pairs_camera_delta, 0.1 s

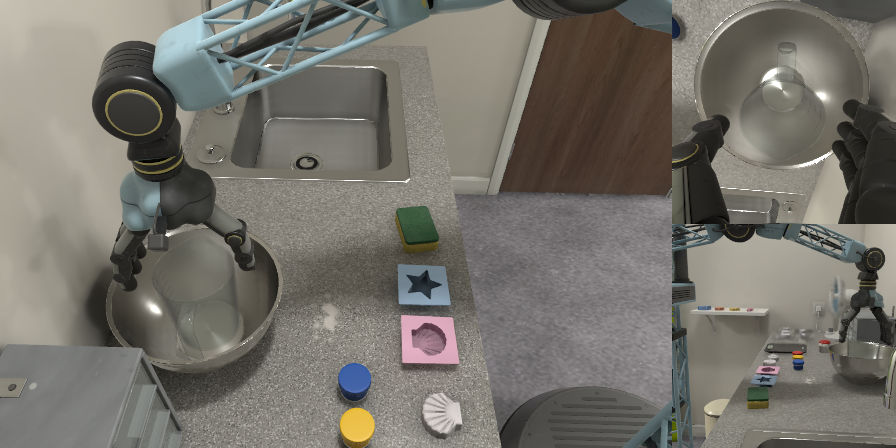R -213 53 746, -1 70 72, -100 3 -4, 140, tips 0 -82 176, 30 81 178, 0 81 178, -30 80 178. Camera 744, 0 -70 -72

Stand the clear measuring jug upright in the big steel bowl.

position x=+0 y=-34 z=-35 rotation rx=+0.0 ry=+0.1 rz=-0.1 grip=+1 thumb thumb_x=+0 thumb_y=+0 thumb_z=+0 index index_x=+0 index_y=+0 index_z=+0 middle middle_x=+0 middle_y=+0 middle_z=+0 ring ring_x=+0 ring_y=+0 ring_z=+0
